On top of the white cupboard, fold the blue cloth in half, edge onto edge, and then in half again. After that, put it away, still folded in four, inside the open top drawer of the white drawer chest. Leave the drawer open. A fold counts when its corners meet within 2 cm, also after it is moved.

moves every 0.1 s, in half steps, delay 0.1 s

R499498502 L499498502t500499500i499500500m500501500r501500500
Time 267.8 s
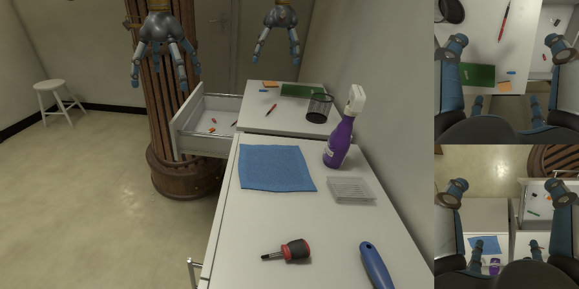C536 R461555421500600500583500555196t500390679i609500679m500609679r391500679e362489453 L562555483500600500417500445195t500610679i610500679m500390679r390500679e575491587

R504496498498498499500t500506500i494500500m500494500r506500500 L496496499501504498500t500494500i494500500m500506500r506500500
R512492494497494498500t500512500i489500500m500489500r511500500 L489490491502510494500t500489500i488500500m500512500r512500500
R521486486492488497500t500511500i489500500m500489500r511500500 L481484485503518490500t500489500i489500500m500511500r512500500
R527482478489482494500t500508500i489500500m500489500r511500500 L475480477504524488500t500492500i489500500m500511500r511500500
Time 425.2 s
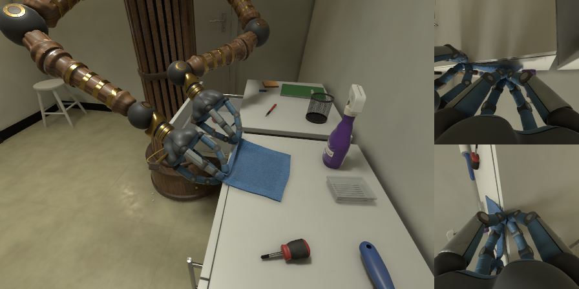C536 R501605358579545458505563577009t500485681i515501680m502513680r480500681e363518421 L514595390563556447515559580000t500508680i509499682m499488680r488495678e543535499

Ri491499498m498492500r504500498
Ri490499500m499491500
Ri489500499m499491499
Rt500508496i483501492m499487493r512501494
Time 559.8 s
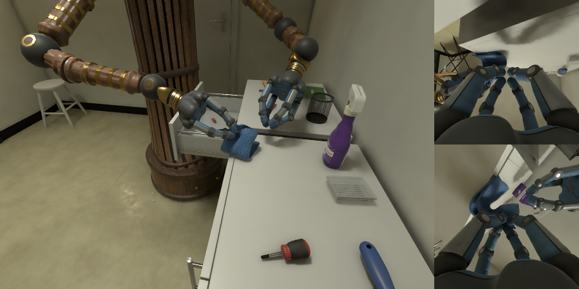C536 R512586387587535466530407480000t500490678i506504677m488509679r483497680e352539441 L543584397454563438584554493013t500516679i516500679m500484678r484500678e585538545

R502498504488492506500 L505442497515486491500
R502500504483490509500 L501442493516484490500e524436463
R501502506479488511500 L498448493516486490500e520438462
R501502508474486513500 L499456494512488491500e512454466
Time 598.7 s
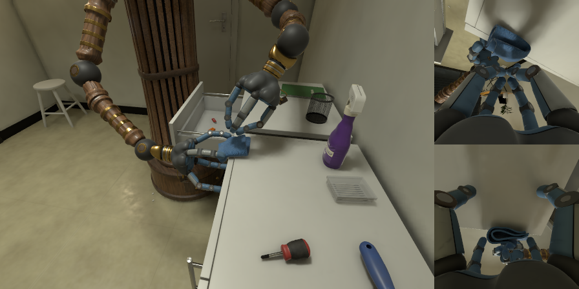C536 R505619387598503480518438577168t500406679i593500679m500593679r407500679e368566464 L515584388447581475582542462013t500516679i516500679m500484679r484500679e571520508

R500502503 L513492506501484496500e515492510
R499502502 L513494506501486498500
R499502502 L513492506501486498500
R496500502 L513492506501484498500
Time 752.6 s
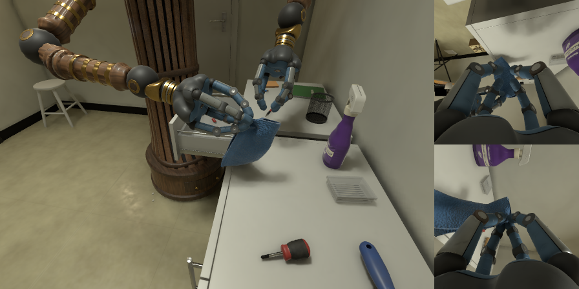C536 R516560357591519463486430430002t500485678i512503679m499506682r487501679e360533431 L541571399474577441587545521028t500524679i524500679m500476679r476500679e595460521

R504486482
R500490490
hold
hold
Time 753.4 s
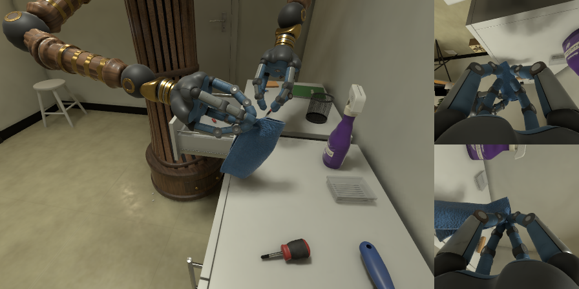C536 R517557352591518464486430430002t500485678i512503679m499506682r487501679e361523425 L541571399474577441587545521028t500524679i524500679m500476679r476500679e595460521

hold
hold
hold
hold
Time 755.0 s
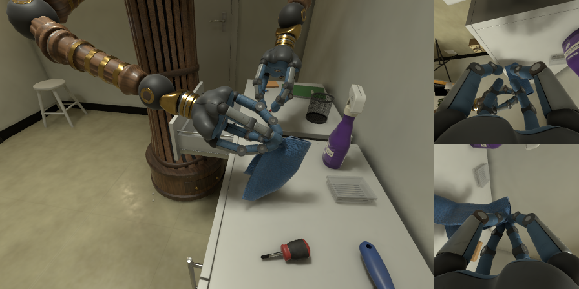C536 R529563342591522464492425435002t500485678i511503679m499506682r487501679e377516416 L541571399474577441587545521028t500524679i524500679m500476679r476500679e595460521

R492510549485496509500
R494510549484494510500
R494512549484494510500
R491514547484496510500
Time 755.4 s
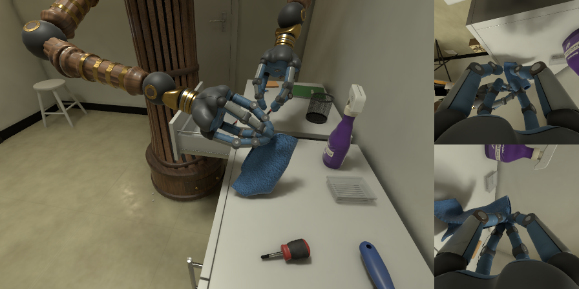C536 R527567353590525464501417444002t500485678i511503678m498506682r487501679e372529424 L540571399474577441587545521028t500524679i524500679m500476679r476500679e595460521

R493516548481494511500
R491518547479492514500
R491520544479492514500 L499498504
R494522543479492514500
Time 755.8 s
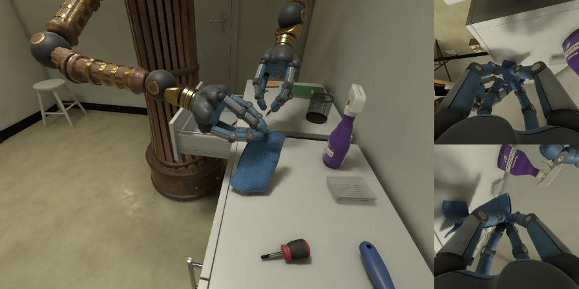C536 R525571363589528464511411456002t500485678i511503678m498506682r487500679e368537431 L541571399474577441587545521028t500524679i524500679m500476679r476500679e595460521

R494522543479490517500
R492522542480492515500
R493518538482492514500
R495514532484494510500
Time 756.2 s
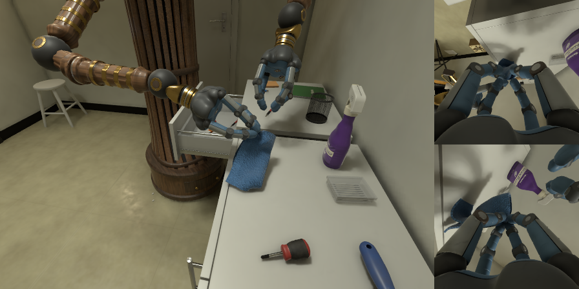C536 R524576372588533465523407472002t500485678i511504678m498506682r487500679e365541435 L541571399474577441587545521028t500524679i524500679m500476679r476500679e595460521

R496508518
R501502508499498502500
R500498503
hold
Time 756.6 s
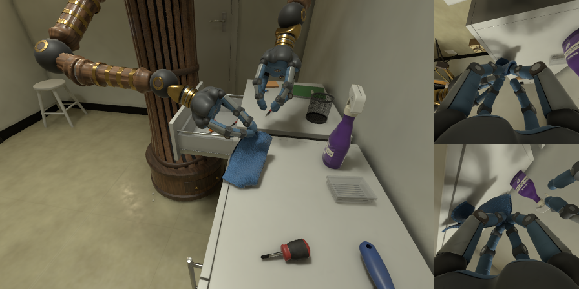C536 R523579376587535465529407479002t500485678i511504678m498506682r487500679e364542436 L541571399474577441587545521028t500524679i524500679m500476679r476500679e595460521

hold
hold
R495486491505502497500
R489474479513506490500
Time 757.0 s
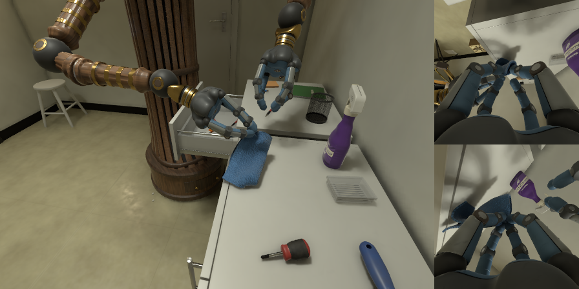C536 R523578376587535465528407478002t500485678i511504678m498506682r487500679e364542436 L541571399474577441587545521028t500524679i524500679m500476679r476500679e595460521

R487468472517506485500e494476485
R485466470520508485500e494472482
R482464468521508483500e492474484
R483466466521508483500e494478485
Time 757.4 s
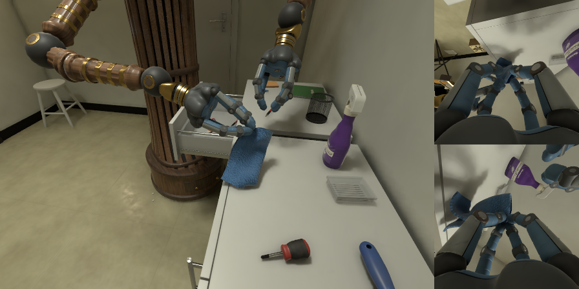C536 R520571369589530465516408464002t500485678i511503678m498506682r487500679e362538434 L541571399474577441587545521028t500524679i524500679m500476679r476500679e595460521

R482466465521508483500
R483466466522506485500
R483470464521506486500
R483472464521506486500
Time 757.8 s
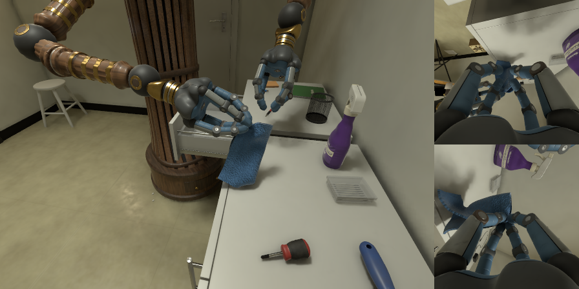C536 R516564360590525464503415448002t500485678i511503678m498506682r487501679e359531431 L541571399474577441587545521028t500524679i524500679m500476679r476500679e595460521

R483472464522506485500
R483470464522506485500
R484474465520506488500
R486478463517506491500
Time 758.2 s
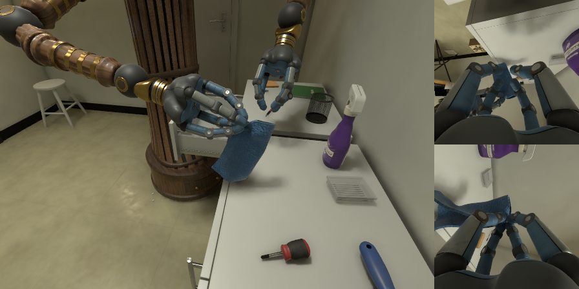C536 R512558351591520464491425434002t500485678i511503679m499506682r487501679e357520425 L541571399474577441587545521028t500524679i524500679m500476679r476500679e595460521

R490486467509504495500
R493494474504502498500
R499510494499500502500
R503520510493498505500
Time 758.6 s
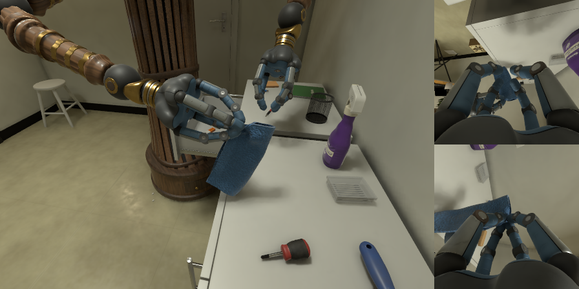C536 R510557344591520463487430430002t500485678i512503679m499506682r487501679e359508419 L541571399474577441587545521028t500524679i524500679m500476679r476500679e595460521

R506528525489498507500
R508526532488498509500
R510522539487496510500
R511516541484496510500
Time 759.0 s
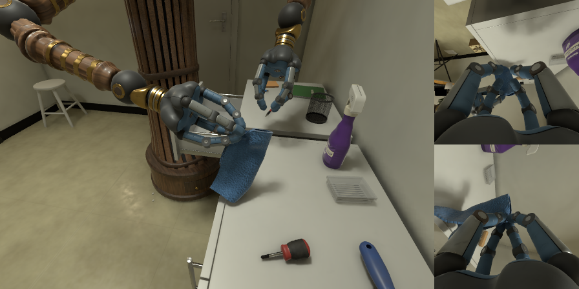C536 R511563349591522464492424435002t500485678i511503678m499506682r487501679e359515422 L541571399474577441587545521028t500524679i524500679m500476679r476500679e595460521

R509514543481496511500
R509514543483494512500
R509514543483494512500
R508518542481494511500
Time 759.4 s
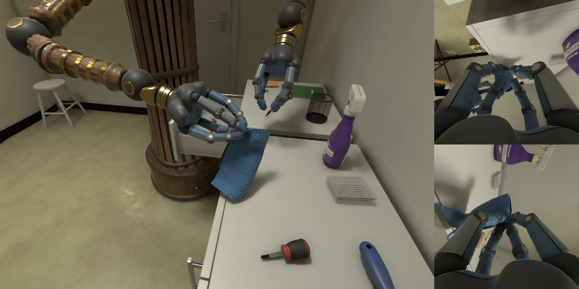C536 R513567358590526464502416446002t500485678i511503678m498506682r487501679e358527428 L541571399474577441587545521028t500524679i524500679m500476679r476500679e595460521

R509518540480494512500
R509518540480492515500
R509520540480492515500
R507522539479492514500
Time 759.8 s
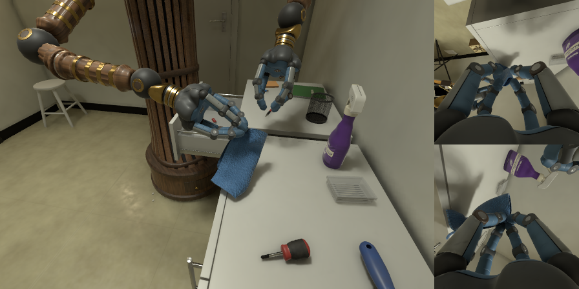C536 R515571366589529465514410459002t500485678i511503678m498506682r487500679e358534433 L541571399474577441587545521028t500524679i524500679m500476679r476500679e595460521

R507524539479492514500
R507520539482492514500
R508516535483494512500
R505514527485494509500
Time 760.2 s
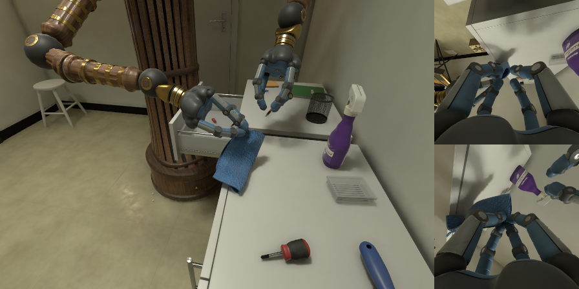C536 R517577374588533465525407474002t500485678i511504678m498506682r487500679e358539437 L541571399474577441587545521028t500524679i524500679m500476679r476500679e595460521

R503508515492496507500
hold
R502498504
hold
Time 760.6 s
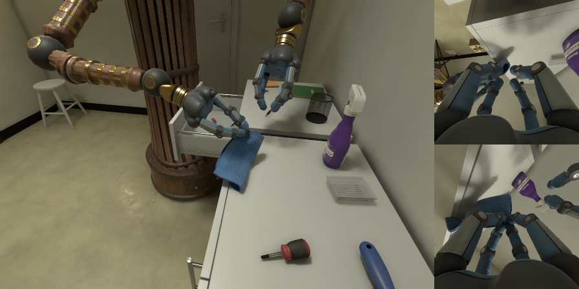C536 R517579377587535465529407479002t500485678i511504678m498506682r487500679e359541438 L541571399474577441587545521028t500524679i524500679m500476679r476500679e595460521

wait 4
R492486491505504494500
R485472478514508488500
R479464471520510485500
R479462468521512483500
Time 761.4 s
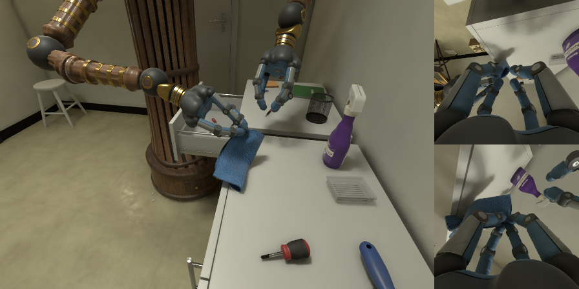C536 R516576374587533464524407473002t500485678i511504678m498506682r487500679e358540438 L541571399474577441587545521028t500524679i524500679m500476679r476500679e595460521

R478462467522512482500
R480462467522512482500
R480462467522512482500
R482466468522512482500
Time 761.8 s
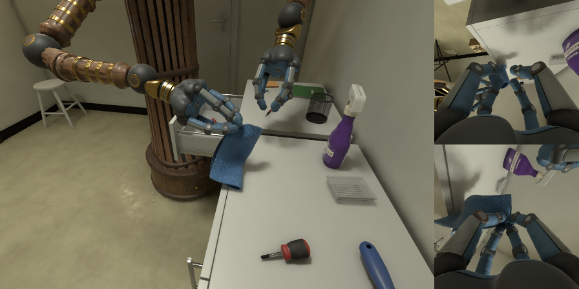C536 R511568366588527461508411456002t500485678i511503678m498506682r487501679e355539439 L541571399474577441587545521028t500524679i524500679m500476679r476500679e595460521

R482468465522512482500
R483472466522512482500
R484472465522512482500
R486476466522512482500
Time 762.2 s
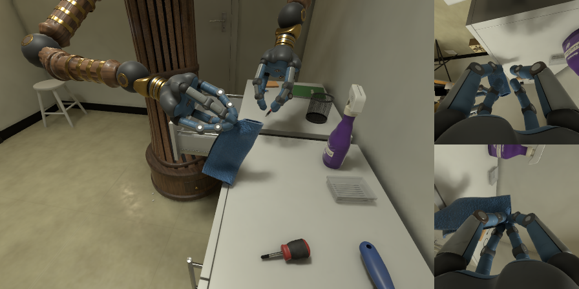C536 R507561358588522458492420441002t500485678i511503678m499506682r487501679e354540440 L541571399474577441587545521028t500524679i524500679m500476679r476500679e595460521

R491482470517510488500
R494494475509506495500
R499508492502502501500
R504522511495500506500
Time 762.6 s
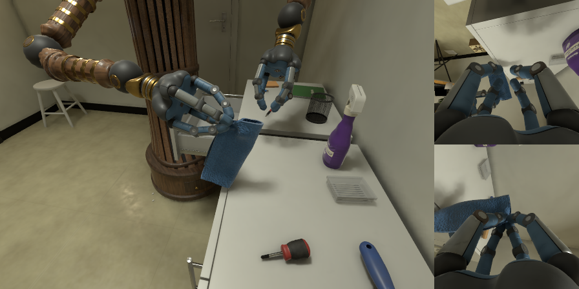C536 R504558351587520455480429432002t500485678i511503678m499506682r487501679e355540439 L541571399474577441587545521028t500524679i524500679m500476679r476500679e595460521

R507526526488498509500
R510524536483496512500
R512520543483494515500
R515518545482492516500
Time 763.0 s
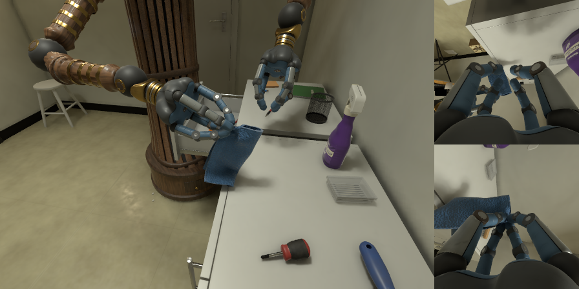C536 R505563355586522455486423437002t500485678i511503678m499506682r487501679e356544442 L541571399474577441587545521028t500524679i524500679m500476679r476500679e595460521

R514518544480492515500
R514518544482492514500
R512518543482492516500
R513520541481490518500
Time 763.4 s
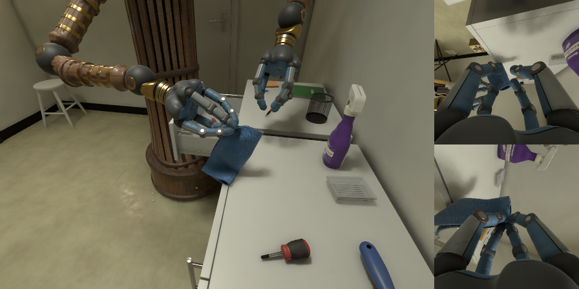C536 R509568364586526456499414448002t500485678i511503678m498506682r487501679e356548446 L541571399474577441587545521028t500524679i524500679m500476679r476500679e595460521

R515522540479490517500
R513524541479488517500
R512524540479488517500
R512522537480490515500e505494491
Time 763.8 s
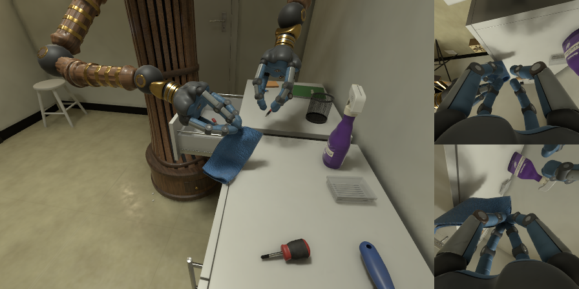C536 R512573373586530459515408463002t500485678i511504678m498506682r487500679e357549447 L541571399474577441587545521028t500524679i524500679m500476679r476500679e595460521

R513520536482490514500
R511514529486492512500
R505506517492496507500
hold
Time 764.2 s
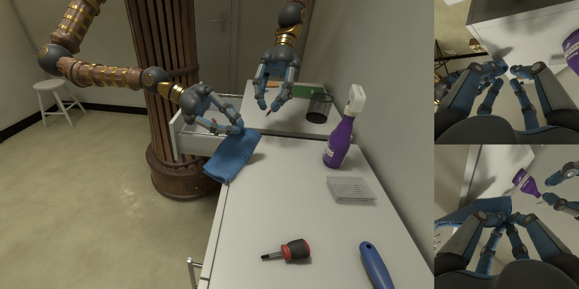C536 R514578380585534460526406477002t500485678i511504678m498506682r487500679e357548446 L541571399474577441587545521028t500524679i524500679m500476679r476500679e595460521

hold
hold
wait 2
R513500500499500502500 L511494506500504500500
R522500497 L522488507500508500500
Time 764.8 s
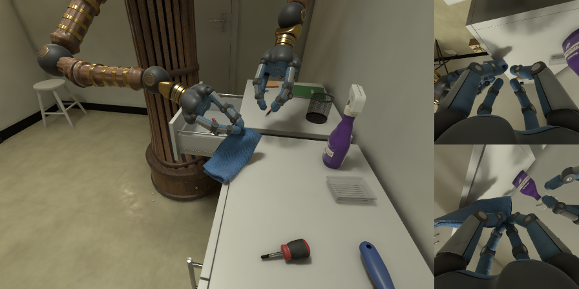C536 R514578380585534460527406478002t500485678i511504678m498506682r487500679e357548446 L541571399474577441587545521028t500524679i524500679m500476679r476500679e595460521

R529500495499500502500 L531486506500508500500
R529498495499500502500 L529486508499510502500
R531498496499498502500 L529486508499512502500
R529498495 L529486508500510500500
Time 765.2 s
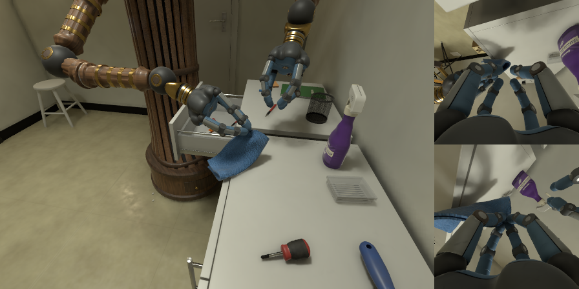C536 R520579379585535461528407478002t500485678i511504678m498506682r487500679e363549444 L546568400470577443588545515028t500524679i524500679m500476679r476500679e598463526

R529498495498500503500 L523488506500508500500e513534523
R528500494 L516490505499506502500e507528511
R528498494 Le503520505
R527498495497500500500 L502496501498502499500
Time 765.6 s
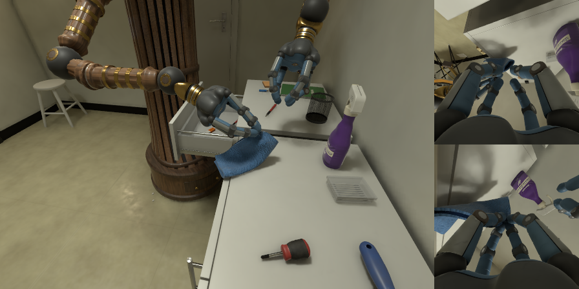C536 R527579377585536461530407479002t500485678i511504678m498506682r487500679e369549440 L552566401466576445588546509028t500524679i524500679m500476679r476500679e602470532

R525500497
R522498497 L499498502500500500500
R514498498499500502500
hold
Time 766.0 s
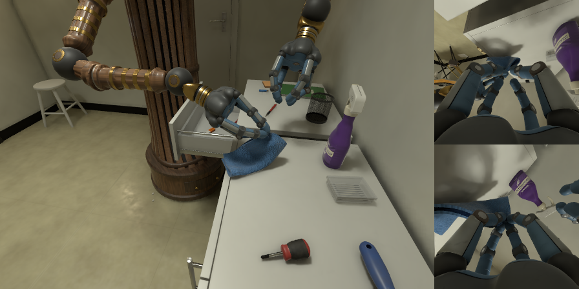C536 R533579375585536461530407480002t500485678i510504678m498506682r487500679e375550438 L552566401466576445589546508028t500524679i524500679m500476679r476500679e602471532

hold
hold
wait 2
L499500502
hold
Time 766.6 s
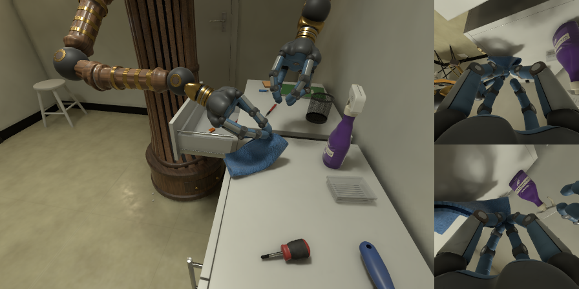C536 R533579375584536460531407480002t500485678i510504678m498506682r487500679e375549438 L552566401466576445588546509028t500524679i524500679m500476679r476500679e602471532

L499498502
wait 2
R500506510493496505500
R500514520486492512500
R501518524482492514500
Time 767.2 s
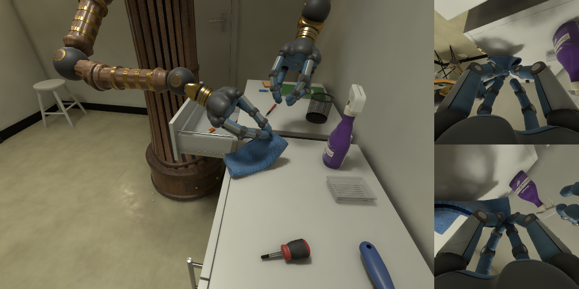C536 R533580376584537461533407482002t500485678i510504678m498506682r487500679e375549438 L552566401466576445588546509028t500524679i524500679m500476679r476500679e602471532

R501518524480492515500
R500520526480492515500
R499520524480490515500
R496520525483490515500
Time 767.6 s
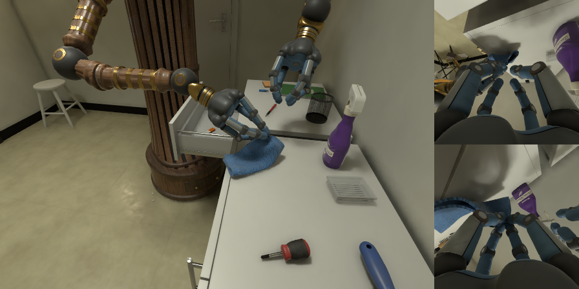C536 R534585381582541460543410498002t500485678i510504678m497506682r487500679e375549437 L552566401466576445588546509028t500524679i524500679m500476679r476500679e602471532

R495516522483490515500
R494516521483488515500
R493516522485488516500
R490516523485488516500e502462471
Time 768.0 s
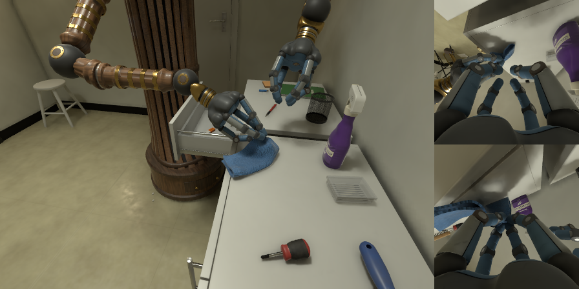C536 R533589385581545461553416513002t500485678i510504678m497506682r487500679e374546435 L552566401466576445588546509028t500524679i524500679m500476679r476500679e602471532

R488514521485486516500e501460470
R484514520485486516500e497464475
R481516521484486513500e495468478
R477512520486486512500e490468480
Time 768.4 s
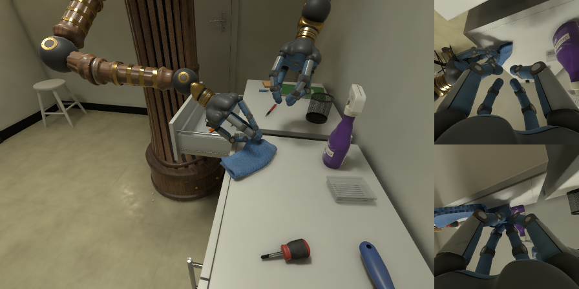C536 R530593390579550464560425528002t500485678i510504678m497506682r486500679e373539431 L552566401466576445588546509028t500524679i524500679m500476679r476500679e602471532

R474510520486486512500
R475508519487488510500
R479506514491490508500
R488504509
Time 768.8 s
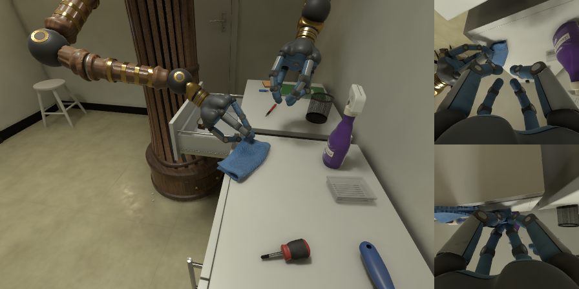C536 R525596394578552466563434542002t500485678i510504678m497506682r486500679e369534428 L552566401466576445588546509028t500524679i524500679m500476679r476500679e602471532

R496500505499498502500
hold
hold
hold
R492500504500496500500 L489506494
